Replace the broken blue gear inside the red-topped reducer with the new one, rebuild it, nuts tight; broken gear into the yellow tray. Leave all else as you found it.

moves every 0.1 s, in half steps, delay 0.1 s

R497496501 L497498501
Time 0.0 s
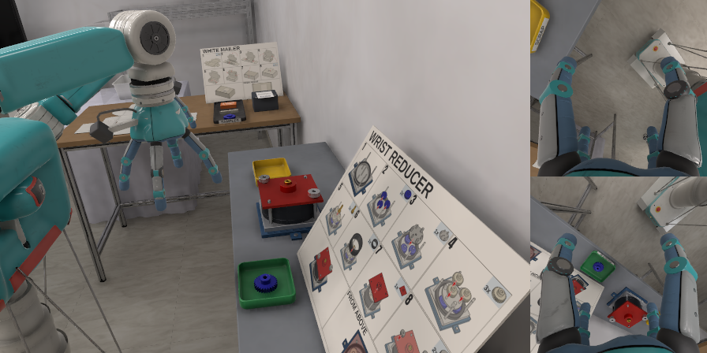C526 R459570391500600500497500600126t500427623i572500623m500572623r428500623e404530347 L432579489500600500502500400126t500573623i573500623m500427623r427500623e395538551

R491490499
R481480500
R469468500 L498496499
R459458498
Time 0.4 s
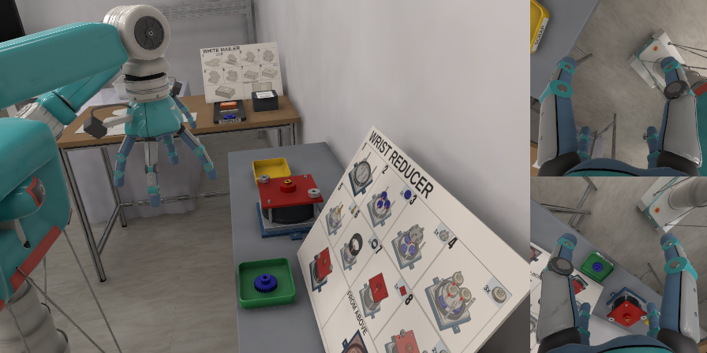C526 R457568391499600500497500600126t500427623i572500623m500572623r428500623e403529346 L432579489500600500502500400126t500573623i573500623m500427623r427500623e395538551

R461460499
R468468499
R479480499
R491490499
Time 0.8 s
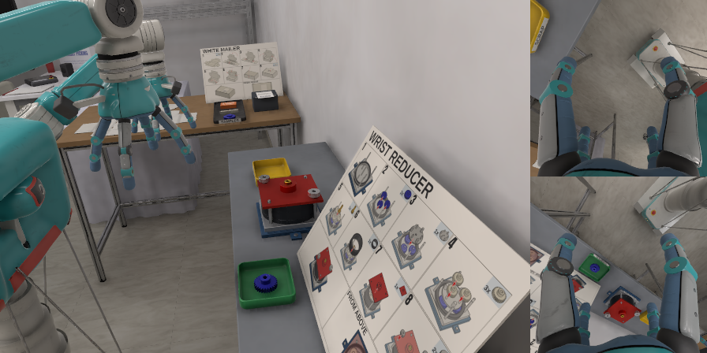C526 R450561391500600500497500600126t500427623i572500623m500572623r428500623e399525344 L432579489500600500502500400126t500573623i573500623m500427623r427500623e395538551

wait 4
R497496501
hold
R497494501
hold
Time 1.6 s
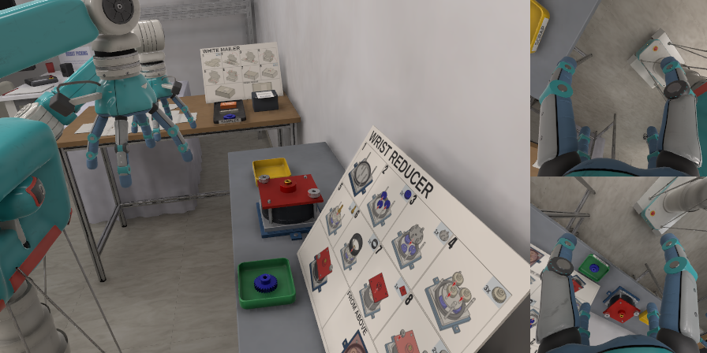C526 R449560391499600500497500600126t500427623i572500623m500572623r428500623e399525344 L432579489500600500502500400126t500573623i573500623m500427623r427500623e395538551

hold
hold
B504500501
B514500503
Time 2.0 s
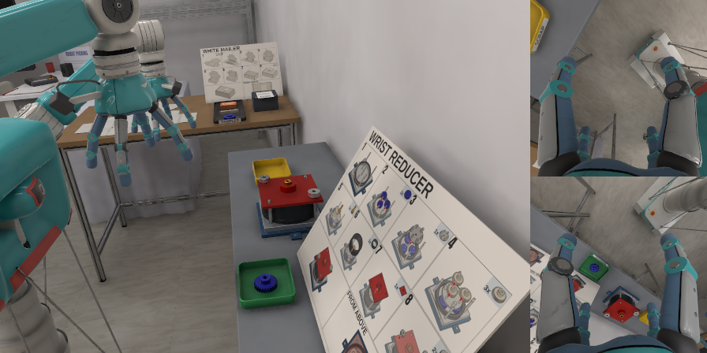C526 R449560391500600500497500600126t500427623i572500623m500572623r428500623e399525344 L432579489500600500502500400126t500573623i573500623m500427623r427500623e395538551

B526500507
B538500511
R503500499500500500500 B549501514
B556502516
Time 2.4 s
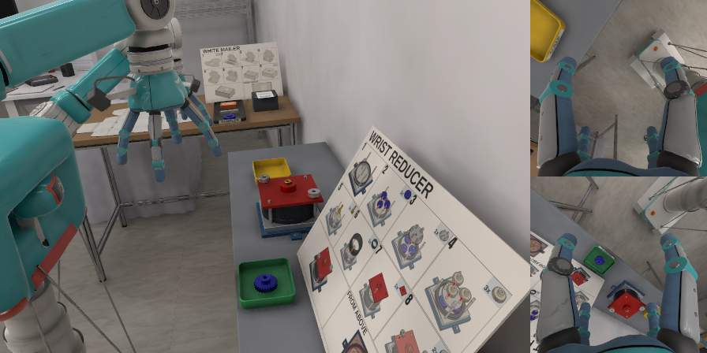C526 R464560393500600500495500600126t500427623i572500623m500572623r428500623e411525345 L444579491500600500504500400126t500573623i573500623m500427623r427500623e405538552

R499498502 B560502514
B561503510
B559503509
B553503505
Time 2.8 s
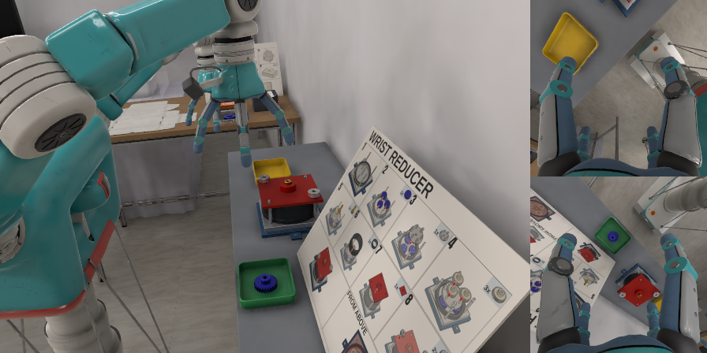C526 R492560402500600500489500599126t500427623i572500623m500572623r428500623e441525350 L467579498500600500510500401126t500573623i573500623m500427623r427500623e423538556

B544503501
B533504497
B520504492
hold
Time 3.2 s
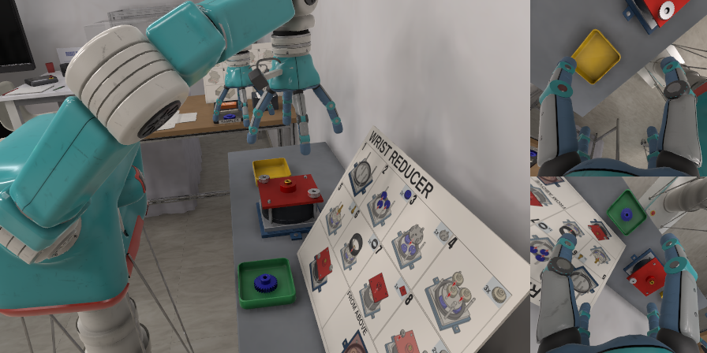C526 R511560409500600500485500599126t500427623i572500623m500572623r428500623e464525355 L482579504500600500514500401126t500573623i573500623m500427623r427500623e437538561

hold
hold
hold
hold
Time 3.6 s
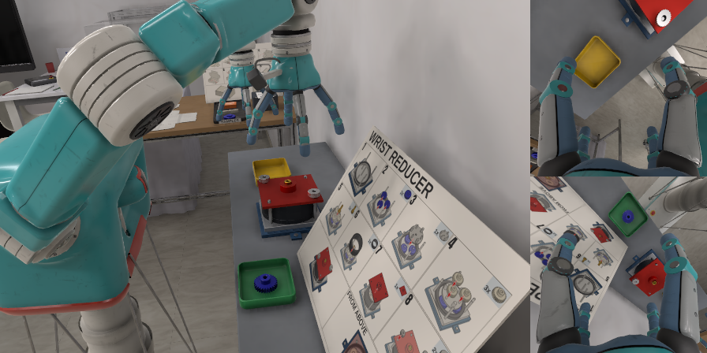C526 R510560406500600500488500599126t500427623i572500623m500572623r428500623e464525354 L484579502500600500512500401126t500573623i573500623m500427623r427500623e442538560

hold
hold
hold
hold
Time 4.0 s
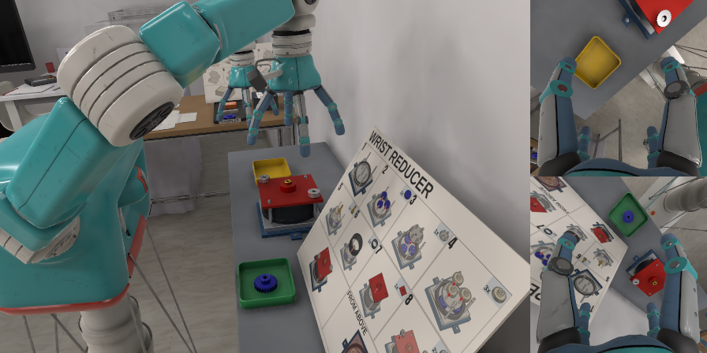C526 R510560406500600500488500599126t500427623i572500623m500572623r428500623e464525354 L484579502500600500511500401126t500573623i573500623m500427623r427500623e442538560

hold
R488508493500488500500 L499500490500520500500t500493500i493500500m500507500r507500500 B500500500
R478520486500476500500 L502502482500542500500t500488500i488500500m500512500r512500500
R470534477500462500500 L505504473500562500500t500489500i488500500m500511500r512500500
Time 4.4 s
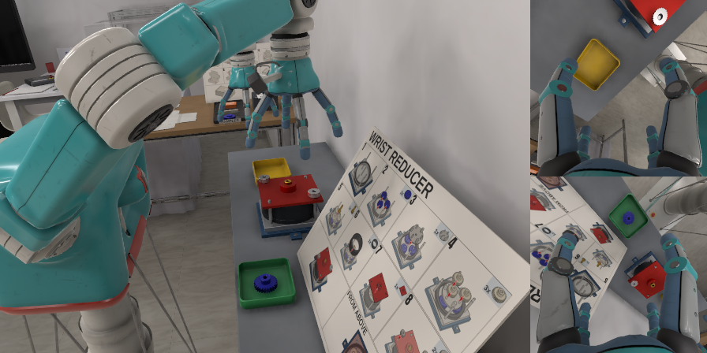C526 R508562404500600500480500598126t500427623i572500623m500572623r428500623e463526351 L484579500500600500496500400119t500566624i566500624m500434624r434500624e444539559

R460544473500448500500 L507506466500578500500t500491500i489500500m500511500r511500500
R450554467500436500500 L507506462500586500500t500494500i489500500m500511500r511500500
R446558462500432500500 L505506461498588499500t500495500i489500500m500511500r511500500e527512475
R449556464502436501500 L505506461498590499500t500495500i489500500m500511500r511500500e526512474
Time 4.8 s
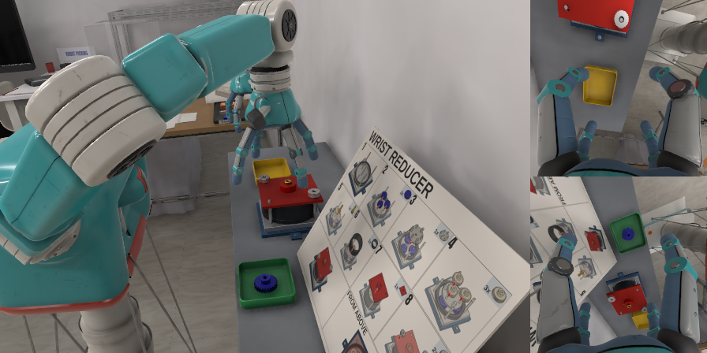C526 R500572399500600500444500583126t500427623i572500623m500572623r428500623e461530341 L486581493500600500446500416098t500557624i554500624m500445624r446500624e449541555

R457548471502446501500 L505506461500590500500t500494500i489500500m500511500r511500500e528514470
R468534480500458500500 L507508462500590500500t500492500i489500500m500511500r511500500
R479522485500472500500 L507508462500590500500t500492500i488500500m500512500r512500500
R488510493500486500500 L507508462498590499500t500491500i488500500m500512500r512500500
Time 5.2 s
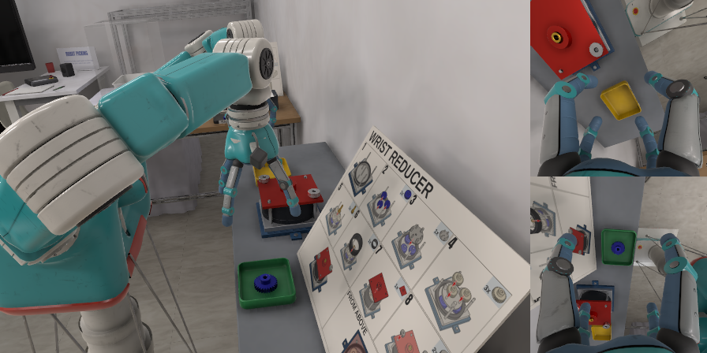C526 R491583392500600500417500555126t500427623i572500623m500572623r428500623e457536330 L488583484500600500403500477075t500548624i540500624m500459624r460500624e456546547

L508506460498590499500t500492500i488500500m500512500r512500500
L507506462500590500500t500489500i494500500m500506500r506500500
R497496501 L505508461500590500500t500488500i495500500m500505500r505500500e519512465
L506506464501588498500t500493499i498500499m500502499r502500499e517514468
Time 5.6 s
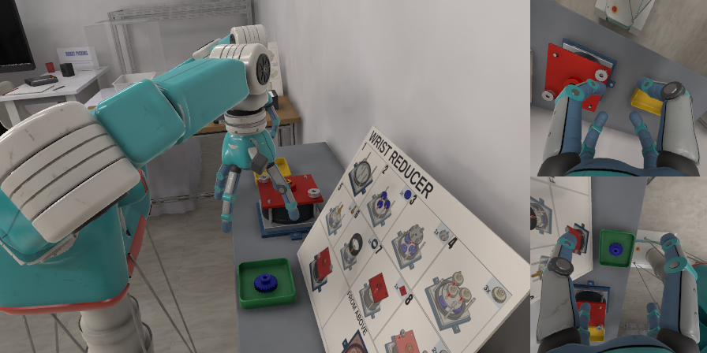C526 R491583392500600500416500554126t500427623i572500623m500572623r428500623e457537329 L490585475499600500410499543053t500536624i530500624m500469624r470500624e462550540

L505504465501582498500t500491497i485500495m500516495r515500495e517516468
L503504472500566500500t500496500i499500500m500501500r501500500e514514473
L504504479498548499500t500492498i490500497m500510497r510500497e509510482
L502502489498526499500t500500501i506500502m500494502r494500502
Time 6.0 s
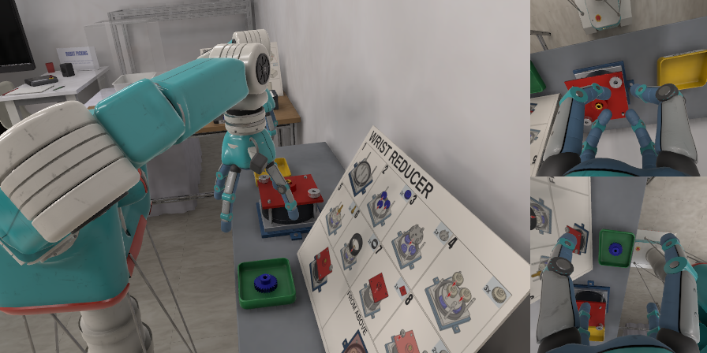C526 R491583392500600500416500554126t500427623i572500623m500572623r428500623e457536329 L491586470500600500438500579039t500529622i523500622m500477622r477500622e464552535

Lm500495501
L497496501
hold
hold
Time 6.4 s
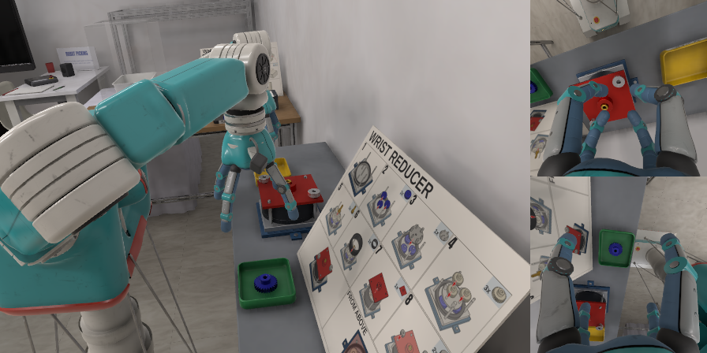C526 R491583392500600500416500554126t500427623i572500623m500572623r428500623e457537329 L491587469500600500445500583043t500529623i527500623m500473623r473500623e465553534

hold
L497496501
L496494500
hold
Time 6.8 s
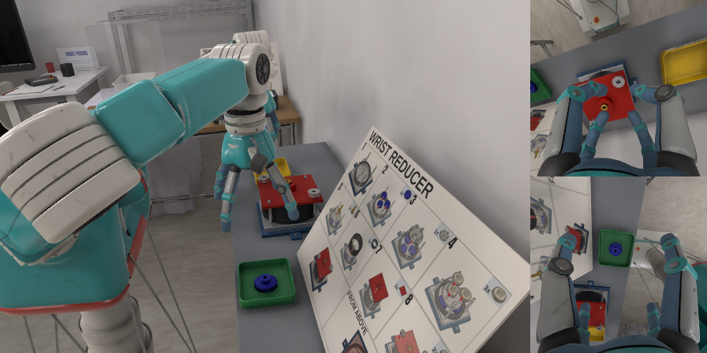C526 R491583392500600500416500554126t500427623i572500623m500572623r428500623e457537329 L491587469500600500444500583044t500529623i528500623m500472623r472500623e465553534

hold
hold
L500516500
L501534498
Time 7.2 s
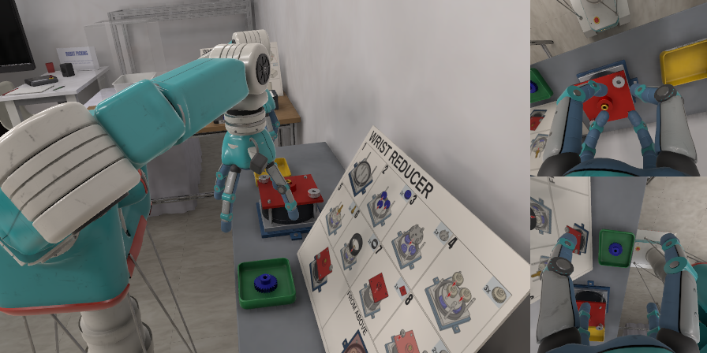C526 R491583392500600500416500554126t500427623i572500623m500572623r428500623e457537329 L491587469500600500444500583044t500529623i528500623m500472623r472500623e465553534

L501548498
L501550498
L501554498
L501552498
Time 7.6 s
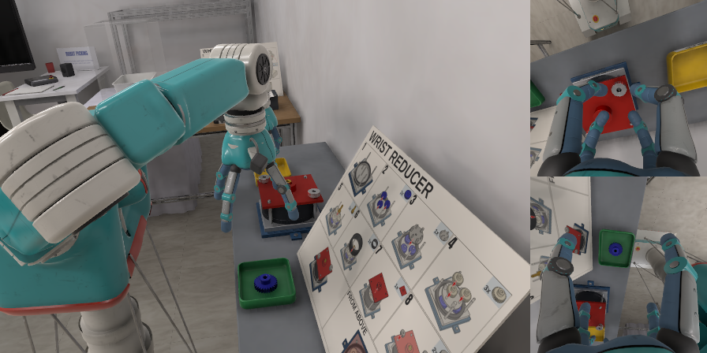C526 R491583392500600500416500554126t500427623i572500623m500572623r428500623e457537329 L492598469500600500444500583044t500529623i528500623m500472623r472500623e466558535

L500546500
L500536500
L497520501
hold
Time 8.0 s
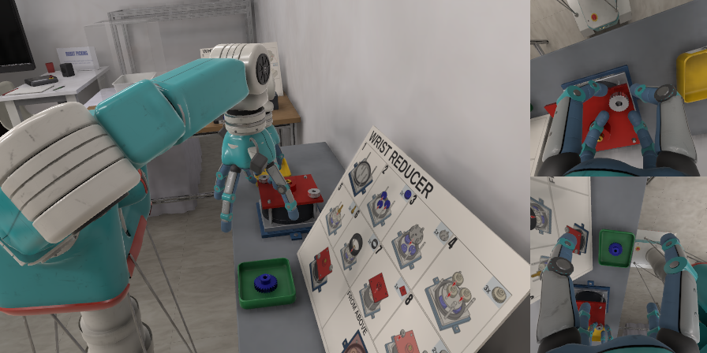C526 R491583392500600500416500554126t500427623i572500623m500572623r428500623e457537329 L492608469500600500444500583044t500529623i528500623m500472623r472500623e467564536

hold
L498496499
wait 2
L498496499502500501500t500492500i492500500m500508500r508500500
Lt500489500i488500500m500511500r512500500
L500498500t500488500i488500500m500512500r512500500
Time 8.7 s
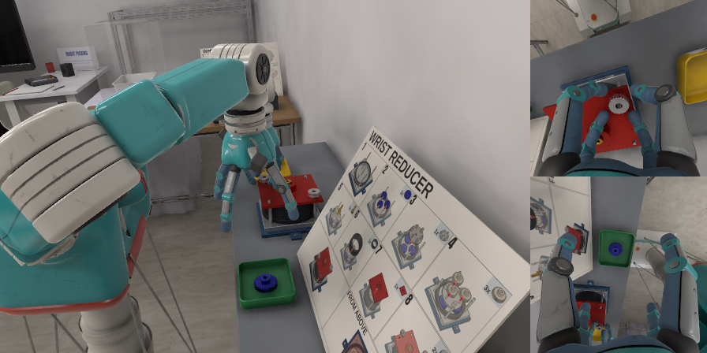C526 R491583392500600500416500554126t500427623i572500623m500572623r428500623e457537329 L492607468500600500444500583037t500525623i525500623m500475623r475500623e468564536

L500498500t500495499i495500498m500505498r505500498
L498498499500498500500t500488493i481500489m500519490r519500489
L498498499500490500500t500479487i470500479m500529480r530500479
L498496499500452500500t500477485i468500477m500531478r533500477
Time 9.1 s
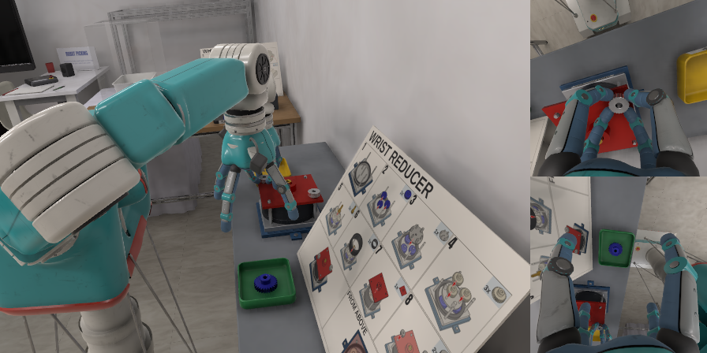C526 R491583392500600500416500554126t500427623i572500623m500572623r428500623e457537329 L492608468499600501443499582022t500518622i517500622m500483622r482500622e468564536

L498494499501410498500
L498494499501388498500i468500477m500531478r533500477e496478500
L498494499501382498500t500477485m500532477r533500476
L498494499500382500500i467500475m500532476r534500475
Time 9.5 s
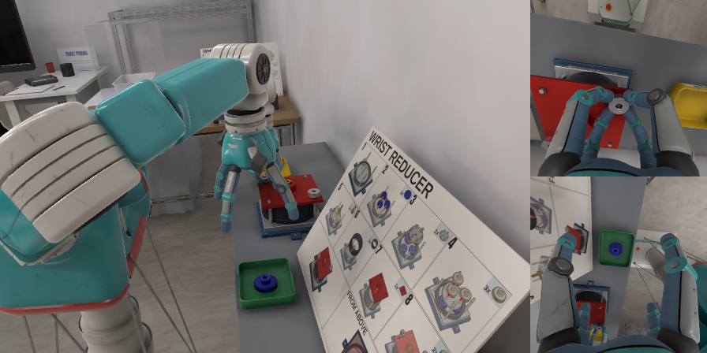C526 R491583392500600500416500554126t500427623i572500623m500572623r428500623e457537329 L492608468500600501408499540020t500517622i517500622m500483621r483500622e467562536

L498494499498382499500t500475483i465500473m500534474r536500472
L497494501501380498500t500474482i465500472m500535473r536500471
L497494501501380498500i464500471m500535472r537500470e494476499
L498494499500382500500t500473480i463500468m500537469r538500467
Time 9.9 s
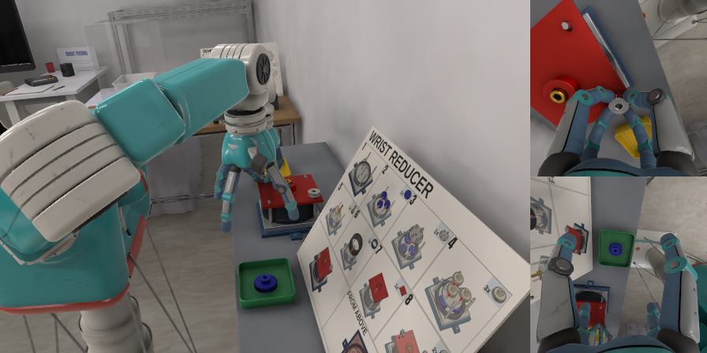C526 R491583392500600500416500554126t500427623i572500623m500572623r428500623e457536329 L492608468500600501417500444020t500517621i516500621m500483621r483500622e466557536

L498494499500382500500t500472480i462500468m500538468r539500467
L497494501500382500500t500472479i462500467m500538467r539500466
R498498499 L498494499501382498500i461500466r539500465
L498492499501380498500e490472496
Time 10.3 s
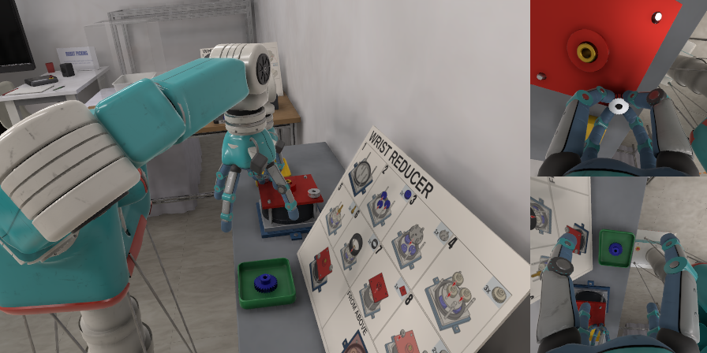C526 R491583392500600500416500554126t500427623i572500623m500572623r428500623e457536329 L492608468499600500479500402020t500517621i516500621m500483621r483500622e465555536

L498492499500380500500e489472498
L497492501500382500500e490474496
L498492499500382500500
L498492499501382498500
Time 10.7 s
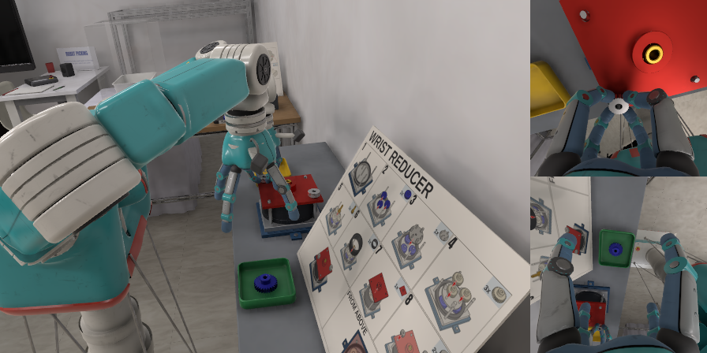C526 R491583392500600500416500554126t500427623i572500623m500572623r428500623e457537329 L492608469499600500571500430020t500517621i516500621m500483621r483500622e463548535

L498492499501382498500
L498492499500382500500
L498492499500380500500e486468492
L498492499500380500500
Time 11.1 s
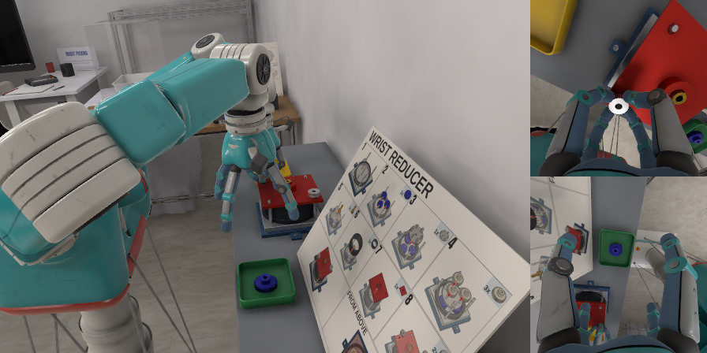C526 R491583392500600500416500554126t500427623i572500623m500572623r428500623e457537329 L492608469500600500600500499020t500517621i516500621m500483621r483500622e462545534

L498492499500382500500
L498492499500382500500
L498492499502382501500
L498492499502382501500
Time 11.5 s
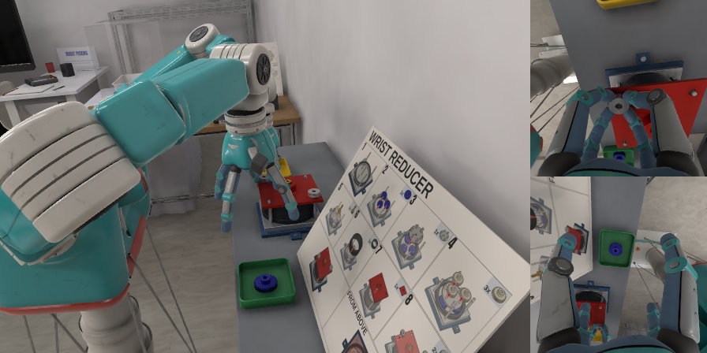C526 R491583392500600500416500554126t500427623i572500623m500572623r428500623e457537329 L492608469500600500564500577020t500517621i516500621m500483621r483500622e459539531

L500492500501390498500
L500492500501430498500
L500492500500474500500
hold
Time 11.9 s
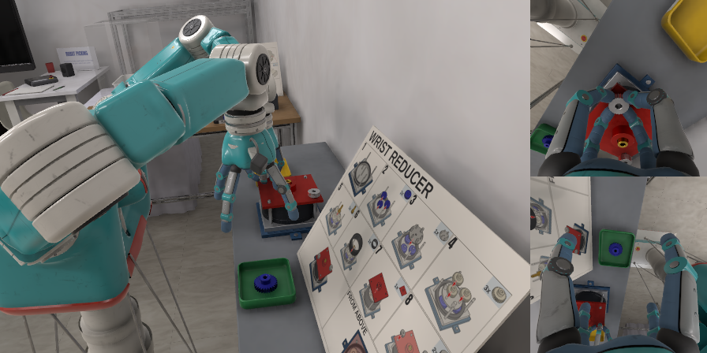C526 R491583392500600500416500554126t500427623i572500623m500572623r428500623e457537329 L492608469500600501496499600020t500517621i516500621m500483621r483500622e457534528

hold
Lt500478485i468500477m500532477r532500476
Lt500492496i487500494m500512494r513500494
Lt500501500i501500500m500499500r499500500
L499492502500510500500t500502500i502500500m500498500r498500500
